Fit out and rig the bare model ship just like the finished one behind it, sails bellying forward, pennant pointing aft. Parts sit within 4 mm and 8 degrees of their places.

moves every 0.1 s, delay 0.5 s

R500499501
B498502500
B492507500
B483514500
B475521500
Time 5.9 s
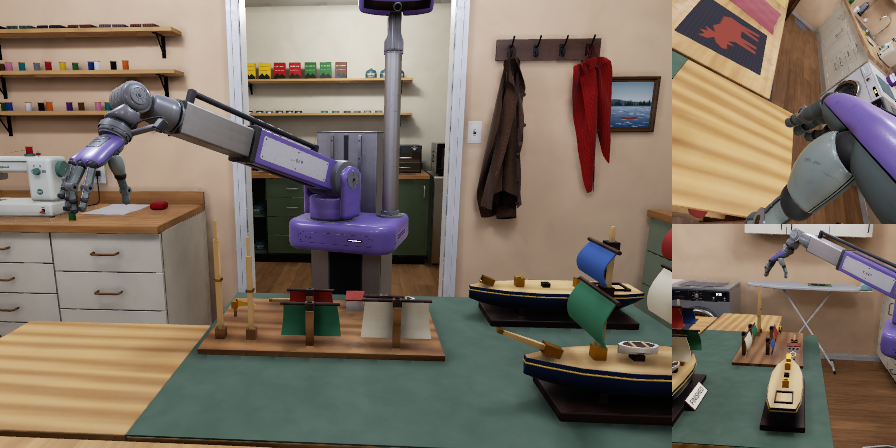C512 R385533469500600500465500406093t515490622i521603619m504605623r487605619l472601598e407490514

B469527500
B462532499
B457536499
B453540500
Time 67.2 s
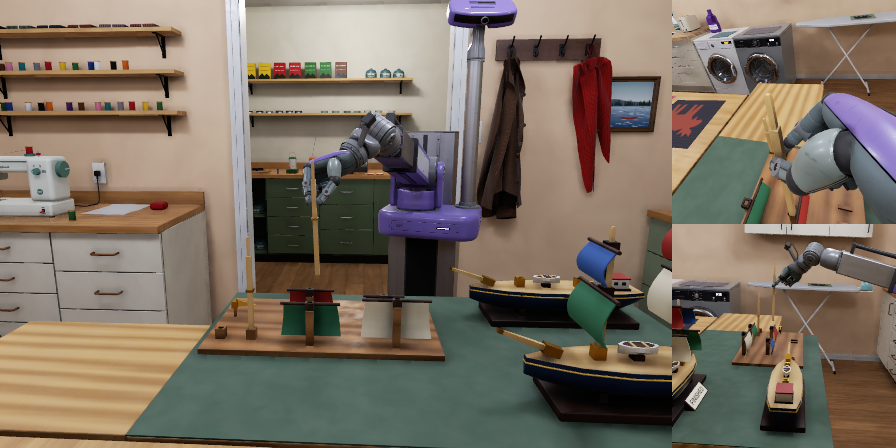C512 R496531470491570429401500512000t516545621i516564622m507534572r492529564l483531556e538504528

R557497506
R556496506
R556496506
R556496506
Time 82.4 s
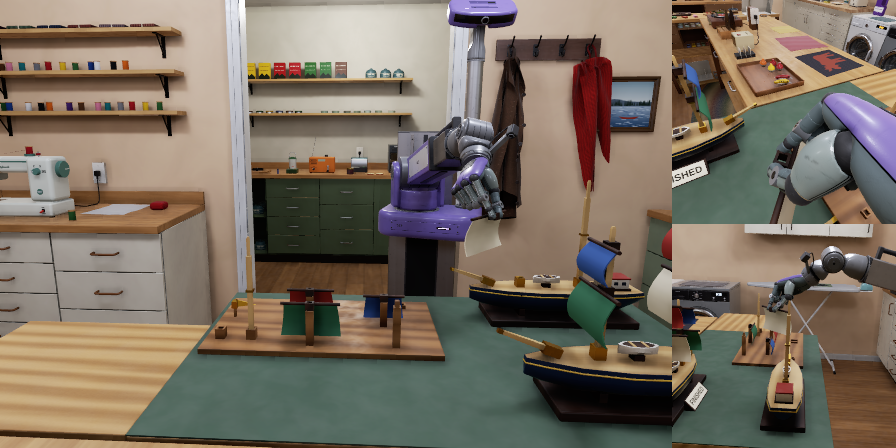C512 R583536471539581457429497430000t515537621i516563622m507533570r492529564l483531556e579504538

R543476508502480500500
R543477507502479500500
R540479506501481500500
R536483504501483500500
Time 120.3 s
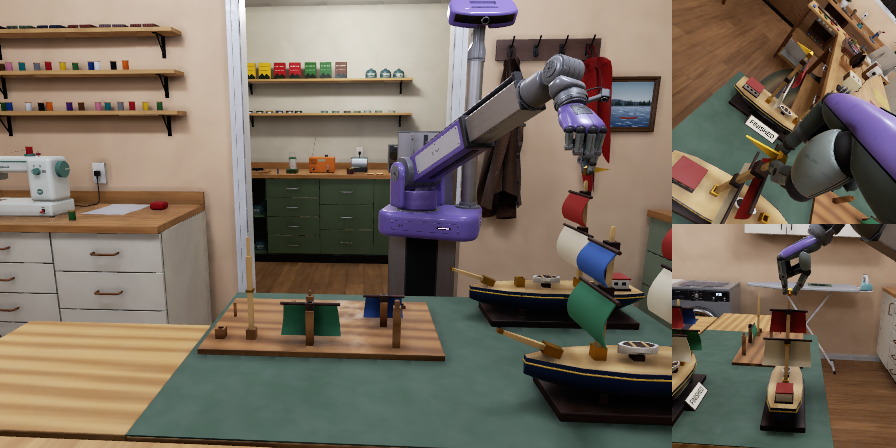C512 R628517481503600499493500400000t516541621i516562622m507532570r492529564l483531557e617477531

R499504501
R499505501
R500505501
R500505501
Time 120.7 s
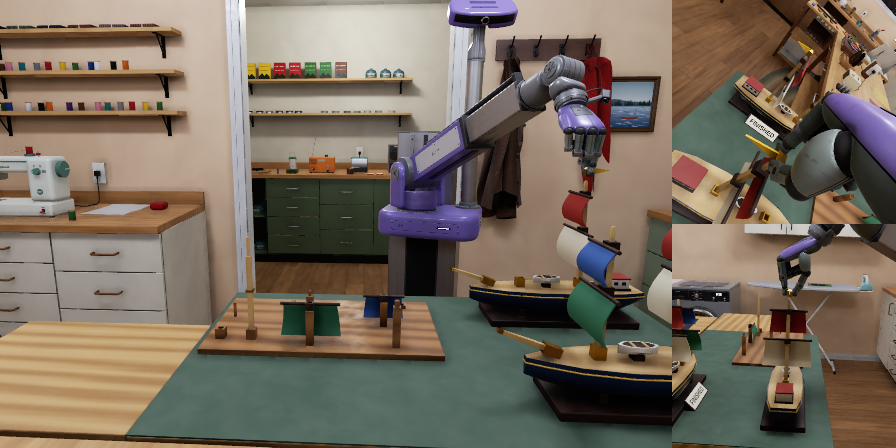C512 R628518481504600500491501400000t516541621i517562622m507532570r492529564l483531557e617478530

R499504501
R499504501
hold
hold
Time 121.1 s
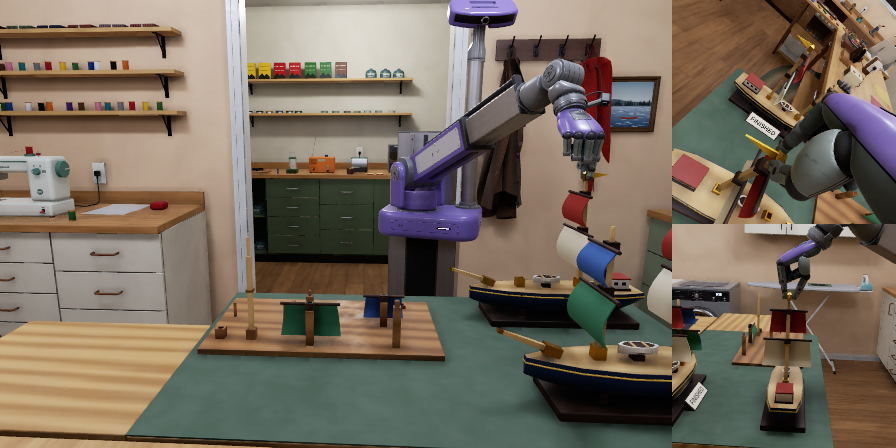C512 R628521481504600500491501400000t516541621i517562622m507532570r492529564l483531557e617480530

Rt502512495i501491498
Rt501504498i500497499r500500499
Rt500499500i500501500r500500501l500500501
Rr499500500l499500500
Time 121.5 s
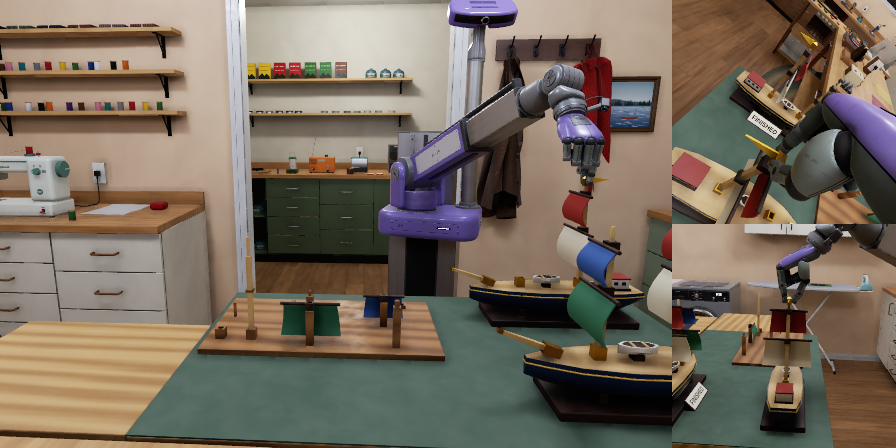C512 R628523481504600500491501400000t516541621i517562622m507532570r492529564l483531557e617482531

Rt500499500i500501500r500500499l500500499
Rr500500499l501500500
Rt500498500i500502500l501500500
Rt500491500i499506500m500500503r500500503l501500504
Rt500488500i499508500m500499507r500501506l500500504
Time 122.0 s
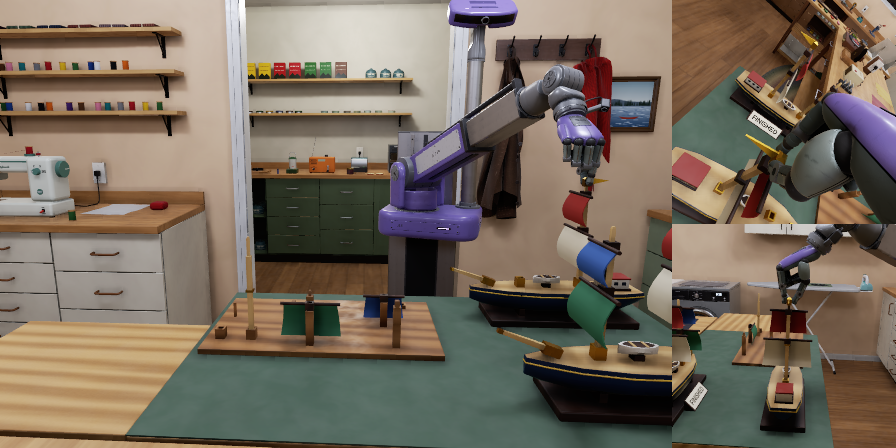C512 R628523481504600500491501400000t516539621i516564623m507532570r492528565l482531557e617482531

Ri499505500m500502510l500501509
Ri499501500m500502506r499502509l500500505
Rm500501504l500501508
Ri500498500m500501503r499502506
R499495501t499499501m500501503r500501503l500501506
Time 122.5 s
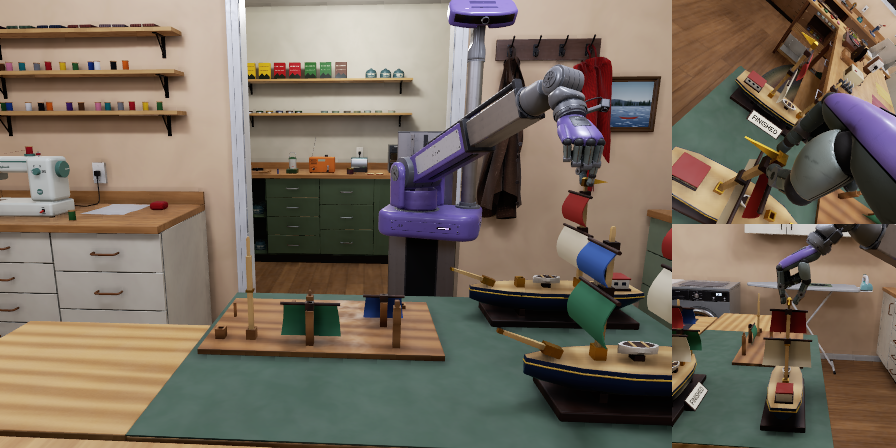C512 R628523481504600500491501400004t516532621i516569623m507532573r492529567l483531559e617482531

R498490501m500501503l500501502
R497485501500501500500m500501503l500501502
R495483500m499501503
R486487499499503499500m499501503
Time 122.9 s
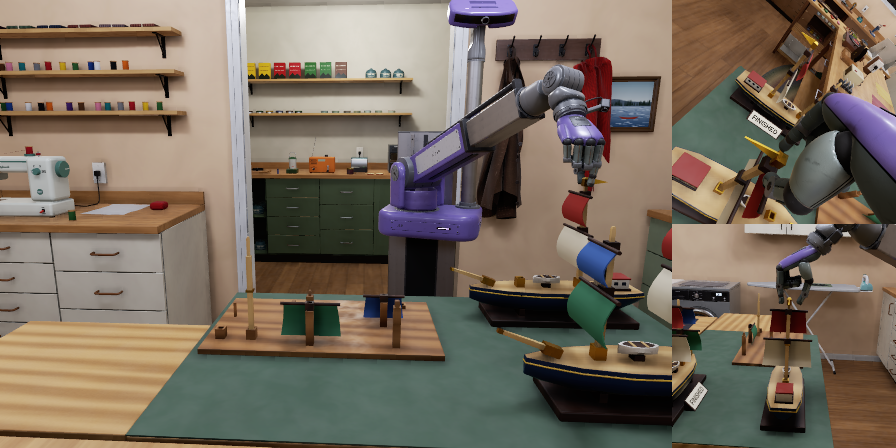C512 R628523481504600500491501400010t516526621i515570623m507533580r491531576l482531567e617482531

R474493498497507497500m500501503
R461500498496510496500m500501502
R452505497495512496500
R448509496494513496500
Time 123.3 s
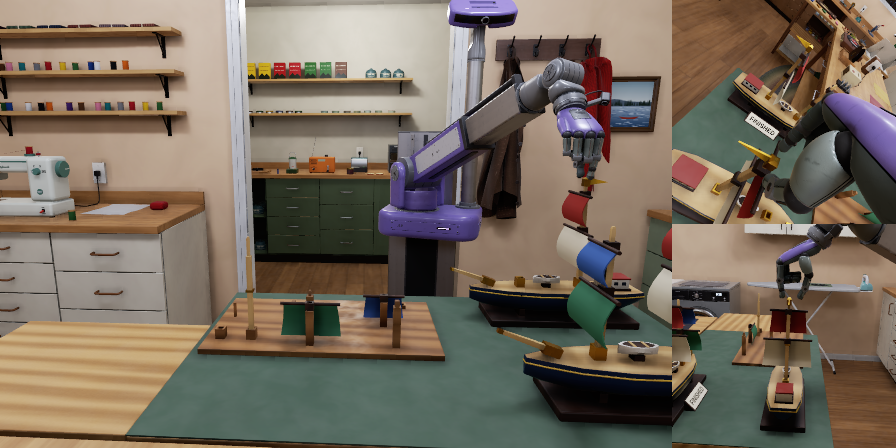C512 R627518480504600500490501400011t515526622i515569623m507535584r491531578l482532570e616477530

R447511496494514496500
R447513496494514495500
R446513496494514495500
R447513497494514496500
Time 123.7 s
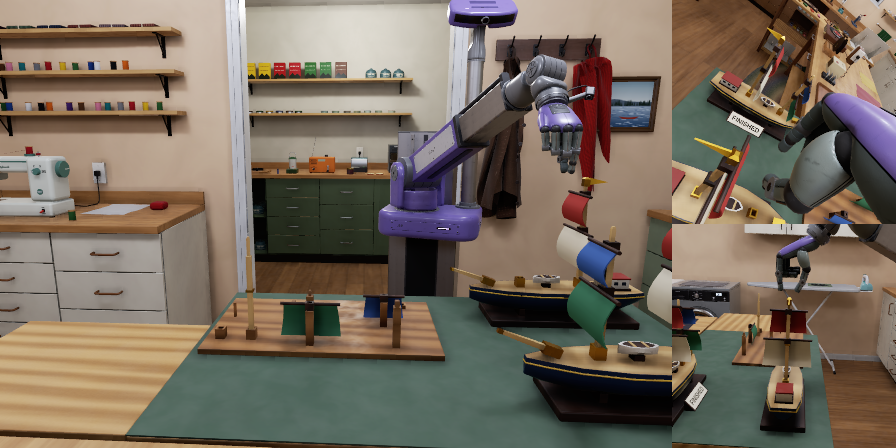C512 R612517479509599494477496403012t515526622i515569623m506536587r491531578l482532570e604479532

R447513497494514496500
R447513496494514496500
R446513496494514496500
R447513496494514496500
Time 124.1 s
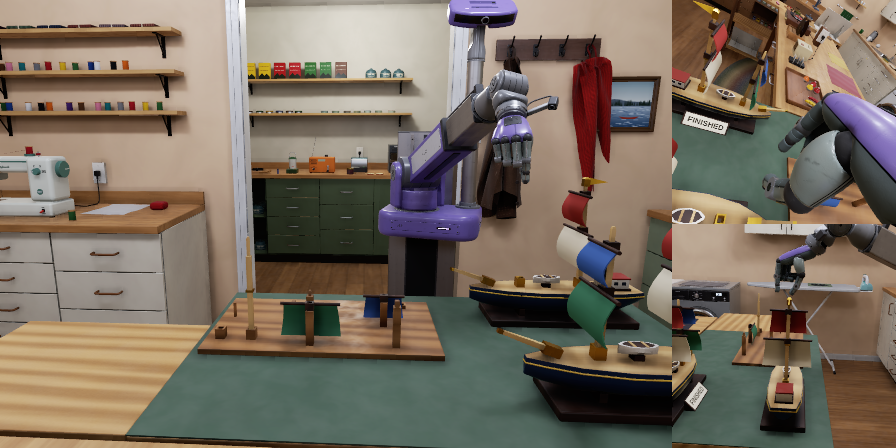C512 R590523477514598483457491410012t515526622i515569623m506536587r491531578l482532570e588486535

R447514496494515496500
R448513496494515496500
R447513497494514496500
R447513497494514496500
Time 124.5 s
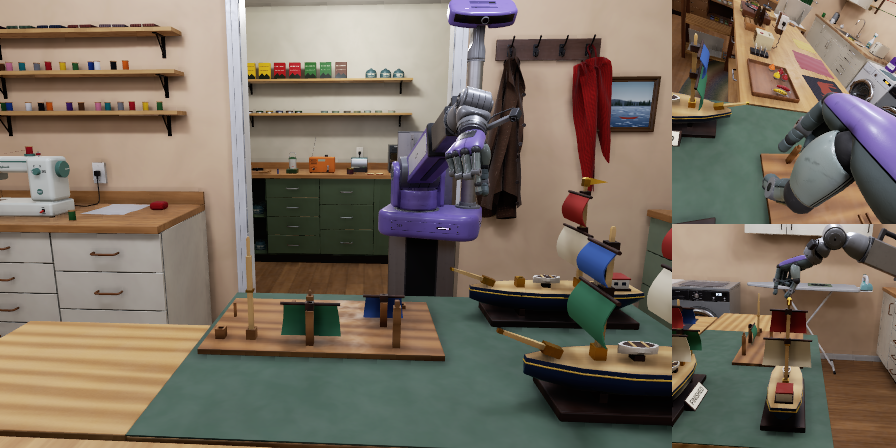C512 R567529475515595472439487422012t515526622i515569623m506536587r491531578l482532570e573494536

R447514496494514496500
R448513496494514496500
R449513496494514496500
R448513496494514496500
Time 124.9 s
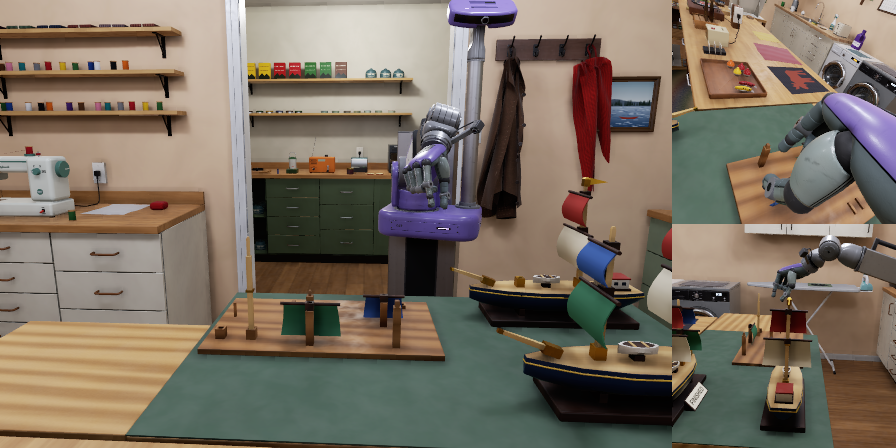C512 R544535473514591461423485438012t515526622i515569623m506536587r491531578l482532570e559501536

R447514496494515495500
R447513496494515495500
R448514495494514496500
R448513495494514496500
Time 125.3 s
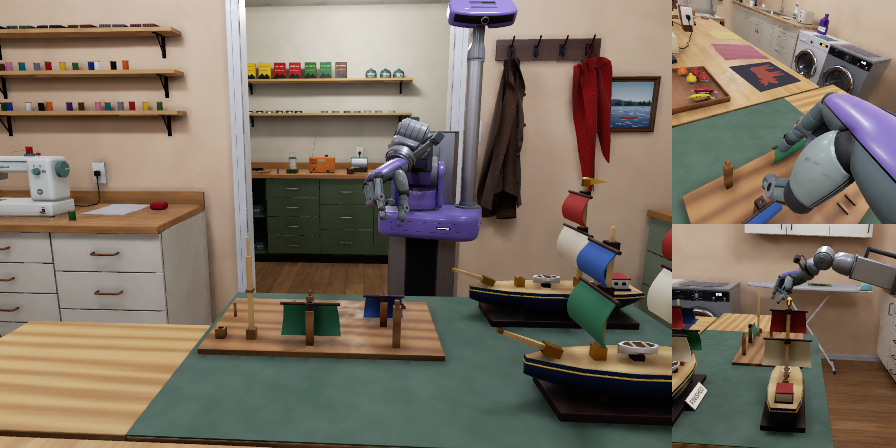C512 R522541471511586450411486456012t515526622i515569623m506536587r491531578l482532570e545508535

R449513496494514496500
R449513496494515496500
R450514495494514496500
R453513493494513496500
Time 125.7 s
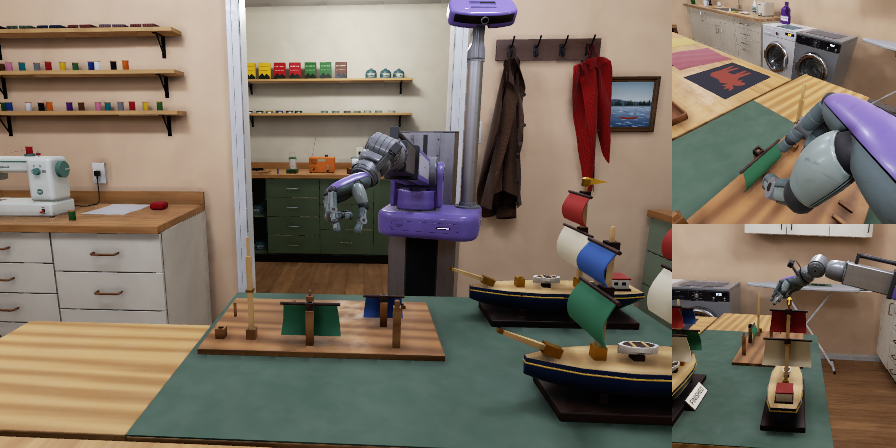C512 R499547468506580441403490477012t515526622i515569623m506536587r491531578l482532570e530515531

R458512493495512496500
R468509493497509498500
R479506493498506499500
R490505492
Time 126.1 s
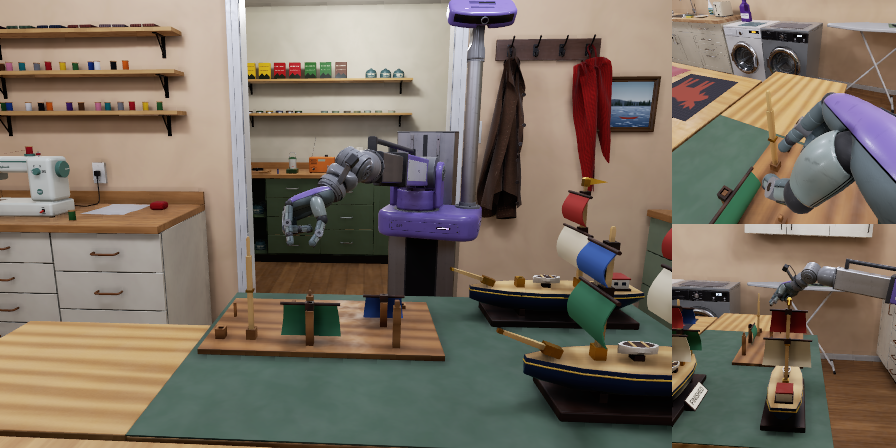C512 R476553466498575433400495498012t515526622i515569623m506536587r491531578l482532570e515521526

R496504492
R499501495
R500499499
hold
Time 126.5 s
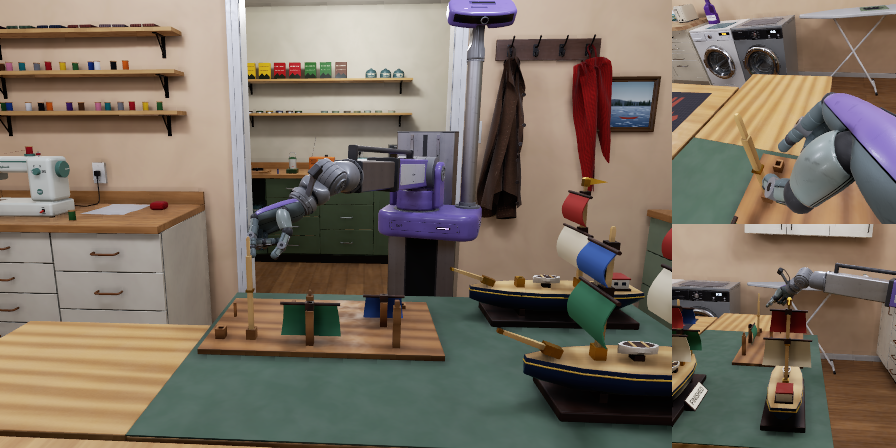C512 R462557463492571430401500511012t515526622i515569623m506536587r491531578l482532570e505526520

hold
hold
hold
hold
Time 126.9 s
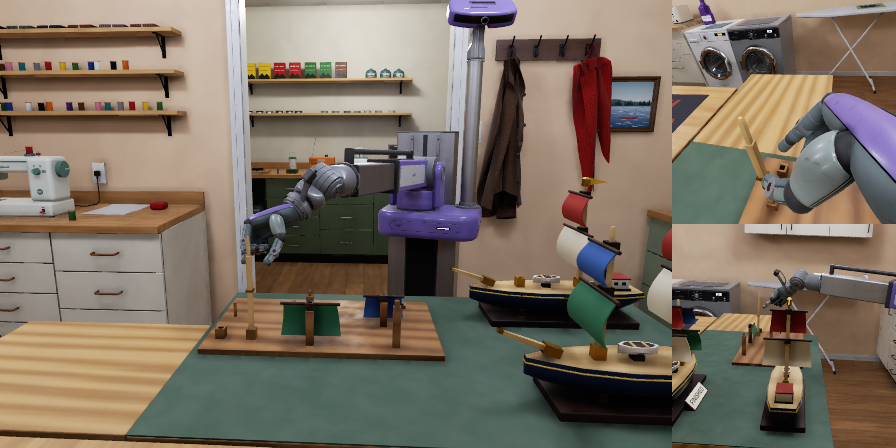C512 R461559460491571430401500512012t515526622i515569623m506536587r491531578l482532570e504527517

R501499502
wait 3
R499500497
R498502493
R498505488
R498506485499501500500
R498505486
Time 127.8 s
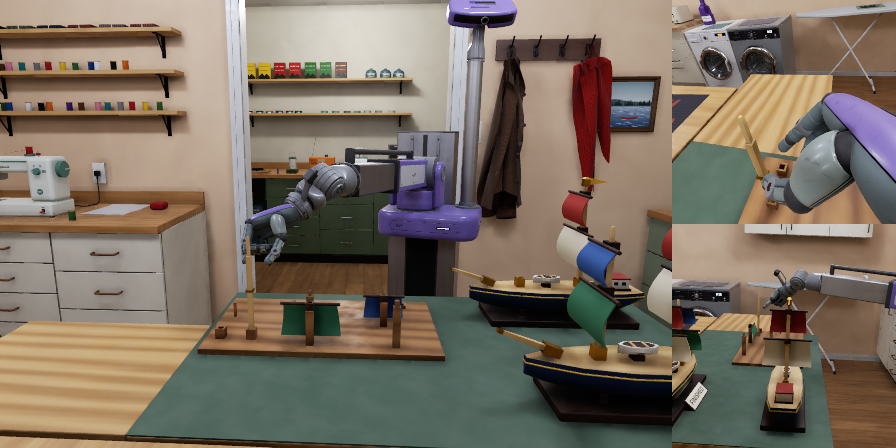C512 R461559460491571430401500512012t515526622i515569623m506536587r491531578l482532570e504527517

R499503490
R499501496
hold
hold
